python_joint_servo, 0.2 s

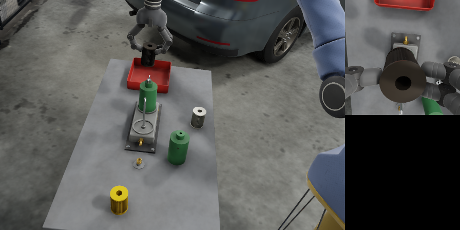R joints 3 129 -18 101 -67 35 -54, 511 -790 295, 1 0 -100, -90 43 -1, 47, tips 0 -37 161, 15 33 160, -15 32 160. Torso joints 596. Base. Camera 926 240 928, -36 -67 -65, -91 39 10
arm.servo_j([0.055, 2.254, -0.320, 1.757, -1.175, 0.619, -0.946])
arm.gripper.move(0.047)
arm.move_thumb(0.000, -0.037, 0.161)
arm.move_index(0.015, 0.033, 0.160)
arm.move_middle(-0.015, 0.032, 0.160)
torso.move(0.596)
base.move(0.000, 0.000, 0.000)

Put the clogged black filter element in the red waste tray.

arm.servo_j([0.073, 2.234, -0.404, 1.703, -1.160, 0.601, -1.028])
arm.gripper.move(0.032)
arm.move_thumb(0.000, -0.028, 0.158)
arm.move_index(0.015, 0.025, 0.157)
arm.move_middle(-0.015, 0.026, 0.158)
